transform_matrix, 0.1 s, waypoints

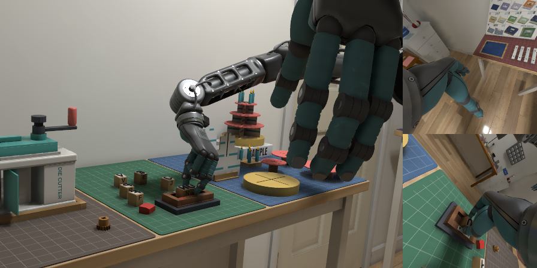R 491 -227 44, 27 21 -94, -63 78 0, 13, tips 15 25 124, 15 63 125, 7 44 63, -10 42 56. L 443 455 310, 23 -22 -95, -2 -97 22, 96, tips 15 12 123, 21 -106 124, 4 -106 125, -13 -107 122. Base. Camera 529 813 362, -5 -98 -18, -100 3 7
right matrix: -0.727 -0.632 0.268 0.491 -0.595 0.775 0.214 -0.227 -0.343 -0.004 -0.939 0.044; gripper: 0.013; thumb: 0.015 0.025 0.124; index: 0.015 0.063 0.125; middle: 0.007 0.044 0.063; ring: -0.010 0.042 0.056
left matrix: 0.973 -0.017 0.232 0.443 0.036 -0.974 -0.222 0.455 0.229 0.224 -0.947 0.310; gripper: 0.096; thumb: 0.015 0.012 0.123; index: 0.021 -0.106 0.124; middle: 0.004 -0.106 0.125; ring: -0.013 -0.107 0.122
base: 0.000 0.000 0.000

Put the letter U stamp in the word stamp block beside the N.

right matrix: -0.721 -0.642 0.262 0.490 -0.602 0.767 0.222 -0.227 -0.343 0.002 -0.939 0.044; gripper: 0.000; thumb: 0.015 0.027 0.124; index: 0.016 0.061 0.125
left matrix: 0.973 -0.017 0.232 0.443 0.036 -0.974 -0.222 0.455 0.230 0.225 -0.947 0.310
base: 0.000 0.000 0.001
